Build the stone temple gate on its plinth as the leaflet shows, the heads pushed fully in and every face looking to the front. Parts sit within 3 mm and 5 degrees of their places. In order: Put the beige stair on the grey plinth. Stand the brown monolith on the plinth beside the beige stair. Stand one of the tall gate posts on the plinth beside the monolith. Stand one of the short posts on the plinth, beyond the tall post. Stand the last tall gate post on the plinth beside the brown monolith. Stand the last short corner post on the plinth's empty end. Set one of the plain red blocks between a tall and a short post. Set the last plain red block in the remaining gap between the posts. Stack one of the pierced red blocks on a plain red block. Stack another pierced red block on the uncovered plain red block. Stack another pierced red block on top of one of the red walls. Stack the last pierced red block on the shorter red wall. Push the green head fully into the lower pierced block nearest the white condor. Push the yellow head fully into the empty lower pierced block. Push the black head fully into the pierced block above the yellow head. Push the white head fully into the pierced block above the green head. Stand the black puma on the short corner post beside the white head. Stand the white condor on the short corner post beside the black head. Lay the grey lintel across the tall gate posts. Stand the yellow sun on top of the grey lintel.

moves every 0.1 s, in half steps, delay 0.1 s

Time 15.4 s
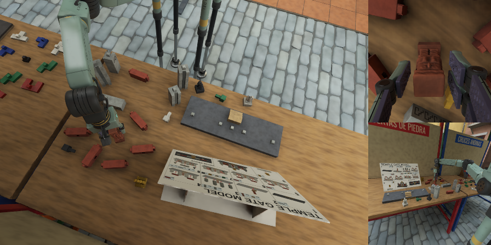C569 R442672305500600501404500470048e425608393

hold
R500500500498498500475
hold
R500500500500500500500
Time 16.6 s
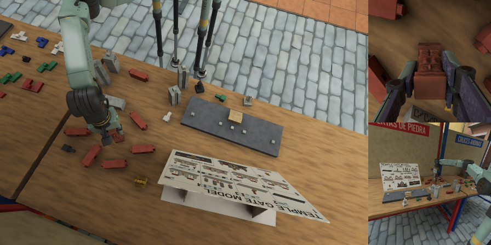C569 R442672305500600500405500470030e425608393

R532478505500480500500
R559458509500464500500
R579444513500450500500
R597434515500438498500
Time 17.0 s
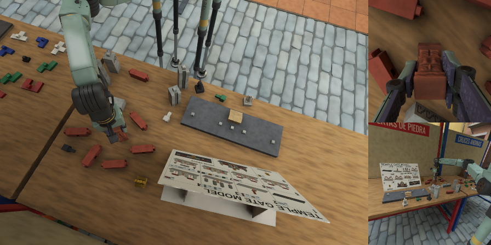C569 R451667306500600500412500453030e427604393

R603430516500434498500
R605430517502434500500
R605428515502434500500
R603430516500434498500
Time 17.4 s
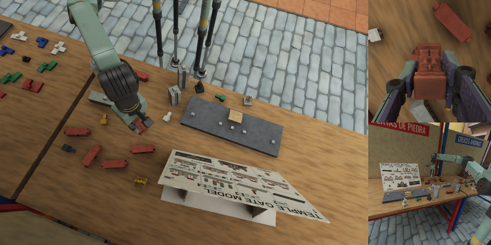C569 R472652309499600500443500418030e433598389

R601430516500434498500
R601432516500434500500
R605436515500434500500
R603458514500436500500
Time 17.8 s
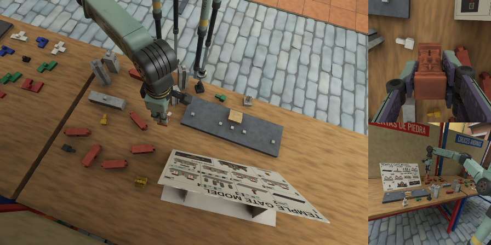C569 R493638313500600500487500401030e443593384

R606482511500434500500
R606516507500434500500
R607542505500434500500
R607558505500434498500
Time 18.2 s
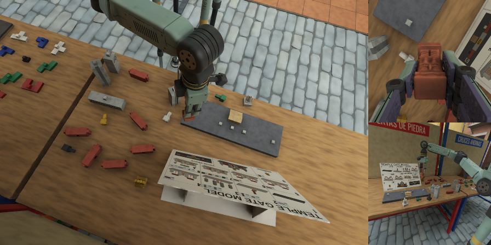C569 R512635314500600500528500404030e452593379

R605560502500434498500
R607562503500436498500
R609564503500434500500
R603562502498438500500
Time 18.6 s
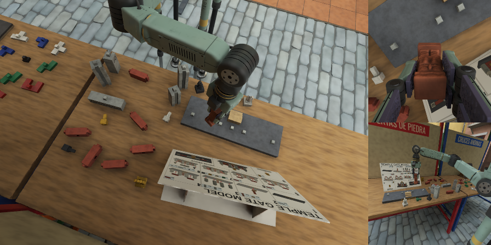C569 R537650315500600501573501432030e469603369

R591554502498444500500
R571542501498456498500
R547526499498470498500
R520512499
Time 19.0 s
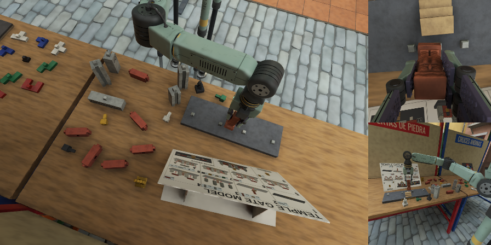C569 R553660315500600500592500460030e480608366

R506502501500496500500
R500498500
hold
hold
R498502500
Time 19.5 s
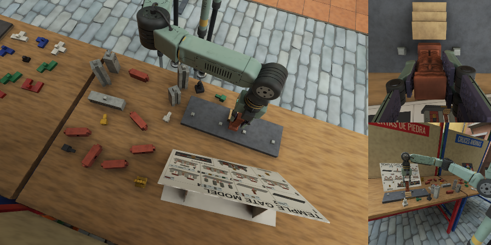C569 R556661315500600500594500466030e482609366

R498506500
R498508500
R500510500500498500500
R500510500
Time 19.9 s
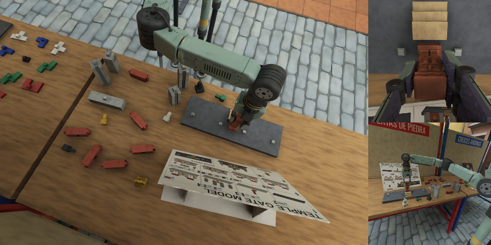C569 R556663315500600500594500467030e481610366

R500510500
R500508500
R500510500
R500508500
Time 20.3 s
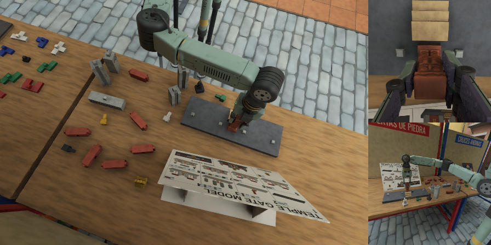C569 R556665315500600500594500467030e481611366

R500508500
hold
hold
hold
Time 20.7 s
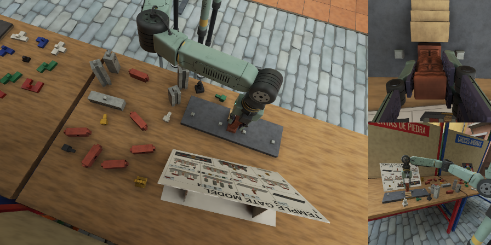C569 R556667315500600500594500467030e481612365

R500498502500500500513
hold
R500500500
hold
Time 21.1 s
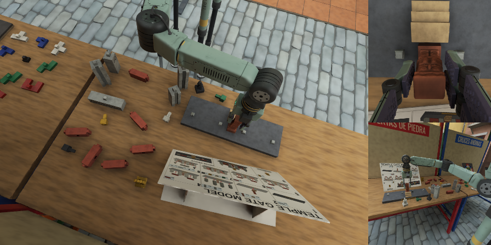C569 R556666315500600500594500467041e481612365

R500500500
R500488500
R500472500
R500450500
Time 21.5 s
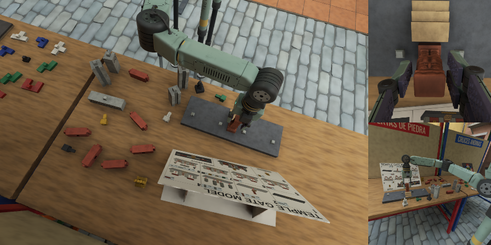C569 R556665315500600500594500467044e481611366

R498436502
R491430509500498500500
R483434520500494500503
R461448540500488500500
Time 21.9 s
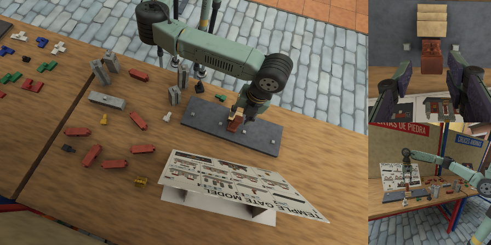C569 R554650317500600500595500469044e480604367

R442468560500484500506
R423482575500480500500
R416490586502476500504
R413496589502474500500
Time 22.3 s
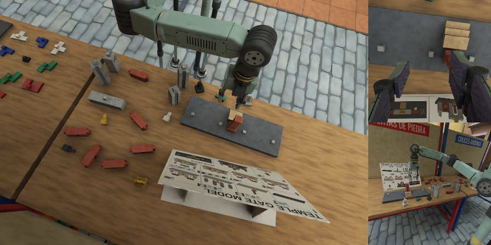C569 R542645329501600499598499480051e467601371

R415496590504474501504
R413496589504474503500
R413496589504474503503
R415496588502474500500
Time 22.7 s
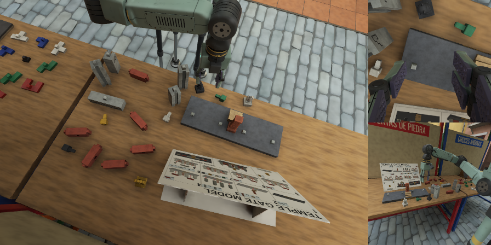C569 R525644348500600499600500498058e445601380

R416498586502474500500e412500571
R428508574504478501500e429500566
R444516558504484501500
R468522535504490501500
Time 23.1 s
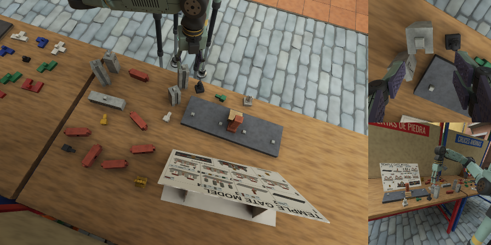C569 R509645364500600499599500515060e427602394

R483522518502496500503
R495514505
hold
hold
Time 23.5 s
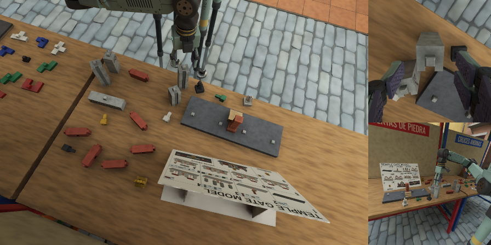C569 R505648368500600500598500518063e422605398

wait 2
R500508500
R500516500
R500530502
R500540502
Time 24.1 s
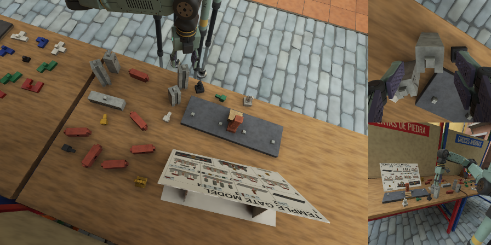C569 R505650368500600500598500518063e422606398

R500548500
R500546500
R500538500
R500524500
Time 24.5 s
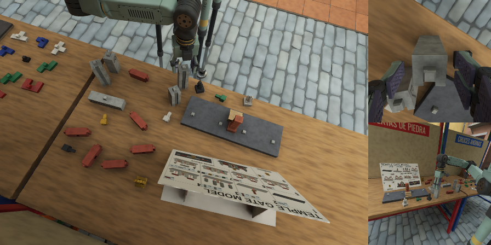C569 R505660368500600500598500518063e421611397

R500512500
hold
hold
R500500500500500500468
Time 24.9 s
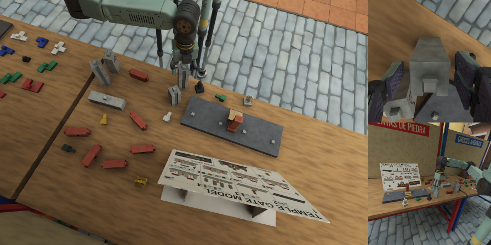C569 R505662368500600500598500518063e421612397

hold
hold
hold
hold
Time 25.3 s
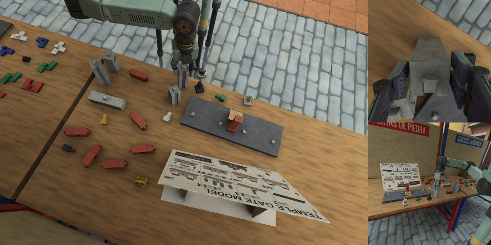C569 R505662368500600500598500518047e421612397

hold
hold
hold
hold
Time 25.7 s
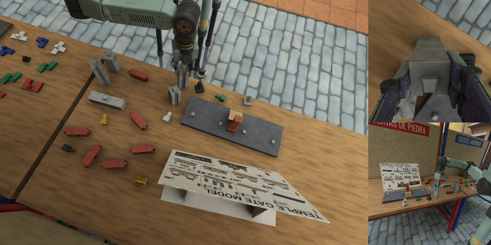C569 R505662368500600500598500518040e421612397

hold
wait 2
R500488498500502500500
R503474494500508500500
R507452483500520500500
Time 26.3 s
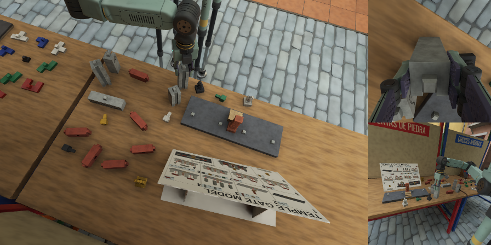C569 R505661368500600500599500517040e421611397

R512436474500532500500
R516426460500548500500
R520428452498560502500
R523428447498564502500
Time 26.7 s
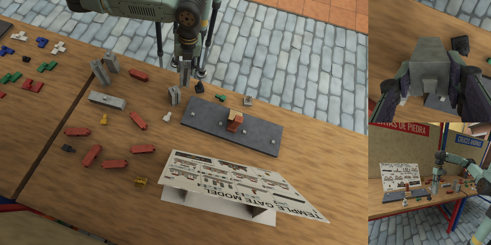C569 R507650363500600501600500495040e425604395

R523430447498564500500
R523434447498564500500
R525440445498566500500
R533462446498566500500e548472475
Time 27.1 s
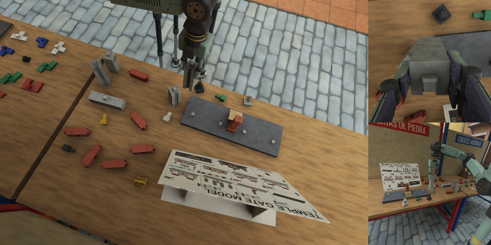C569 R513635350500600500584500446040e436589392

R541488448498566500500e548498463
R549516449500564500500
R555534448500566500500
R556540450498564500500e554526456
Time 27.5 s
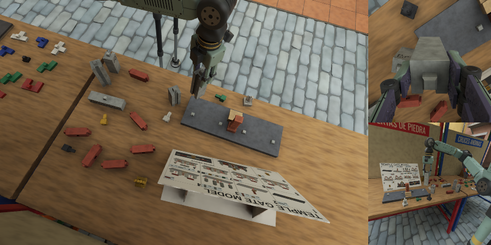C569 R522634339500600501550501414040e447589384

R561544449498566500500e556534454
R561546449498566498500
R559544449498566500500
R556540454498560500500
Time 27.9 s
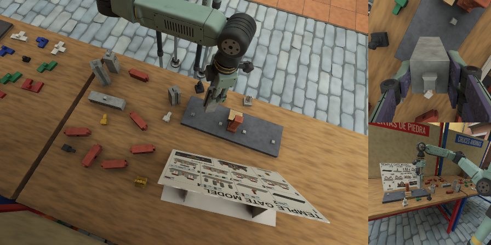C569 R534644328500600500505500400040e460594375

R551538458498556500500
R540530466498544500500
R526518478498528500500
R512506490498514500500
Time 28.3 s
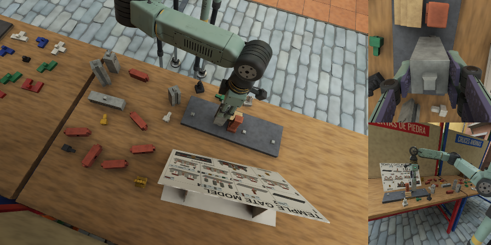C569 R543651320500600500469500405040e470596371

hold
hold
hold
R500498502
R500502500
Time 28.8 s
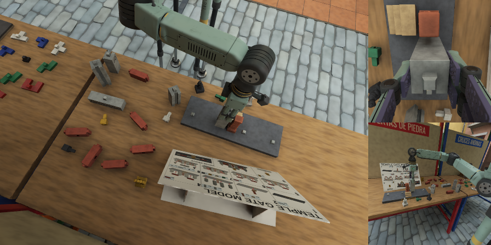C569 R544652319500600499466499406040e470596371

R500508500
R500510500
R500508502
R500508500
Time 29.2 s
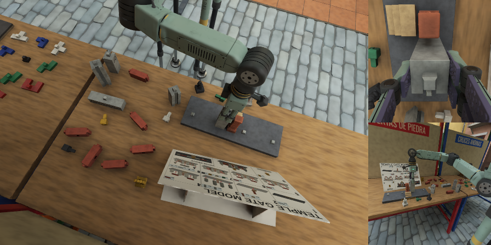C569 R544654319500600499466499406040e470597371

R500508500
R500508500
R500504500500502498500
hold
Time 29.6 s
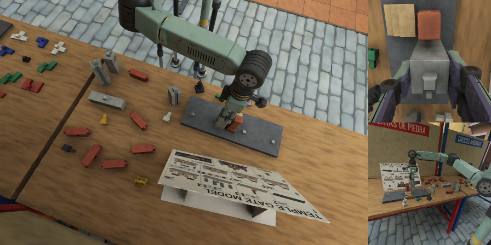C569 R544656319500600500466499406040e470598371

R502500500500500500500
hold
hold
R500498500
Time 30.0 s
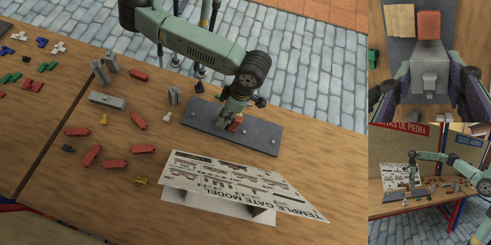C569 R544656319500600500466500406040e470598371

hold
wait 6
R500500500500500500513
hold
hold
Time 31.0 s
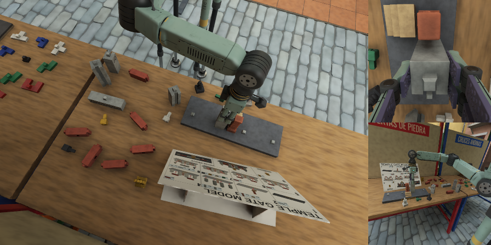C569 R544656319500600500466500406043e470598371

hold
R500498500
R500486500
R500470502
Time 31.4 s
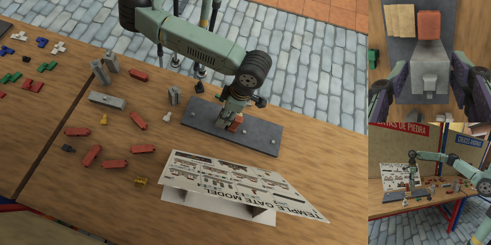C569 R544655319500600500466500406053e470598371

R493450505500502500500
R482442509500508500500
R460456522500520500500
R435484540502532500504e429488527
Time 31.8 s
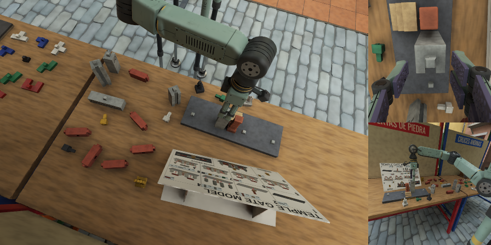C569 R540645322500600499459499409053e467593374

R408512554502544500500e398510532
R391528562502552500506e380528542
R384536565500554500500e380522556
R388538565502554500500
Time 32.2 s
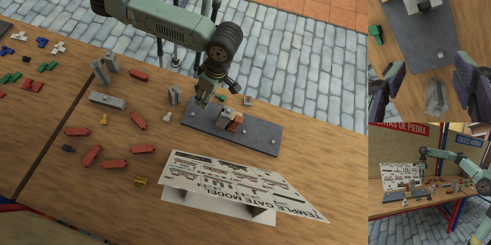C569 R523648332500600499435500424059e450594380

R390536566502552500500
R399534561502548500503
R424524547502536500500
R451516531502524500500
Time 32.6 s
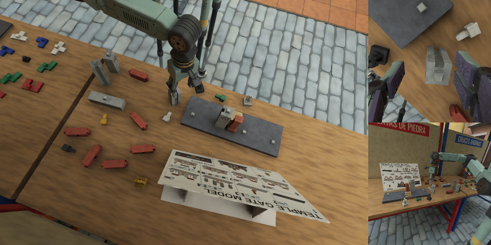C569 R500655346500600499411500454062e426595398

R478508513502512500500
hold
hold
R500502500
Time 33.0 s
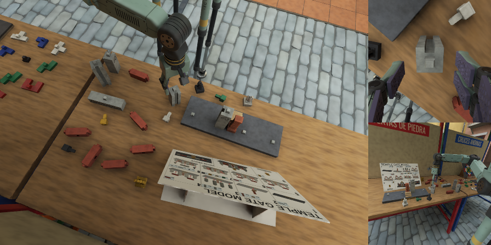C569 R497656347500600500409500458062e424595401

R498506502
R498516502
R498530500
R500542500500502500500
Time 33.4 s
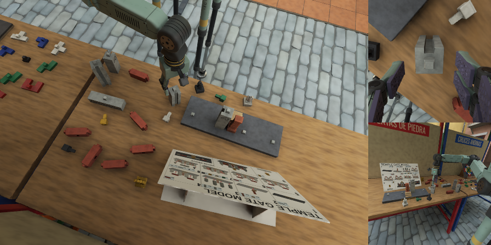C569 R497659348500600500409500458062e423596400

R500546500
R500546500
R500538500
R500526500
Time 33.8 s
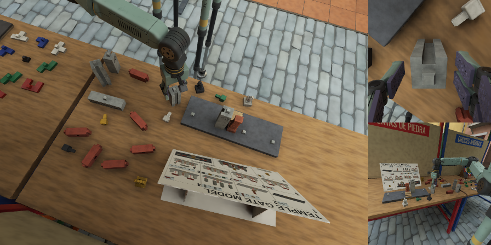C569 R497669348500600500409500459062e423601399

R500512500
hold
hold
R500500500500500500469
hold
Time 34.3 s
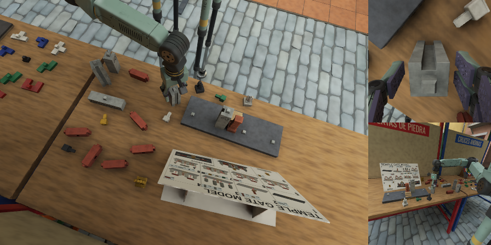C569 R497670348500600500409500459062e423601399

hold
hold
hold
hold
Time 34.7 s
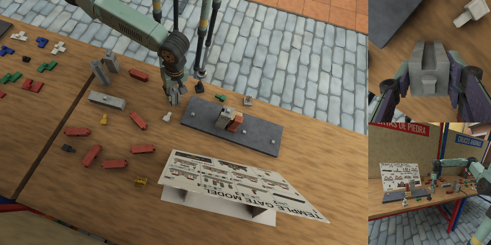C569 R497670348500600500409500459040e423601399

hold
hold
hold
hold
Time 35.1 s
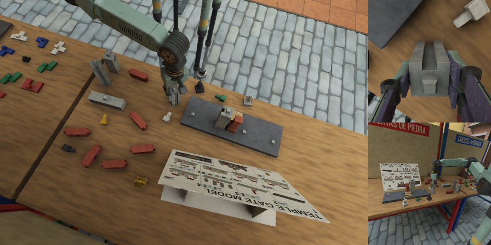C569 R497670348500600500409500459040e423601399

hold
hold
R509486497500490500500
R519470493500480500500
R534444487500464500500
